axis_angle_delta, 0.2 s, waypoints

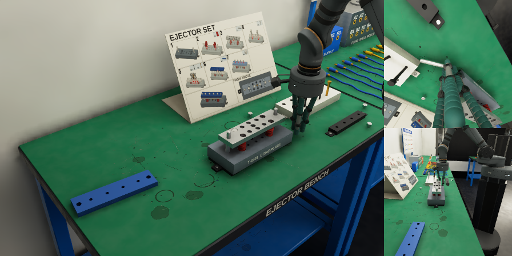R 296 -380 31, 0 -1 -100, -46 89 0, 14. Base. Camera 790 575 722, -13 -82 -56, -99 16 0

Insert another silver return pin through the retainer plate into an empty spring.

position: 0.0 0.0 3.6; rotation: 0.78 -0.32 -0.54 0.5; gripper: 0.8
base: 0.0 0.0 0.0
